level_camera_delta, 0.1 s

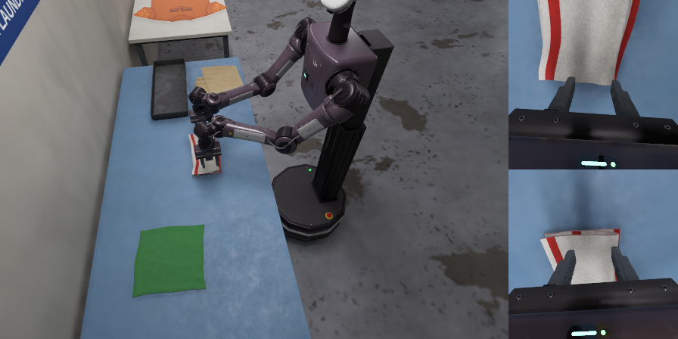R -254 1045 1048, 0 100 0, 97 0 23, 52. L -202 1045 823, 0 100 -1, 97 0 23, 52. Base. Camera 1105, 0 80 60, 100 0 0

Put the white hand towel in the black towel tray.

R503500500500500500500 L502500501500500500500 B500500500
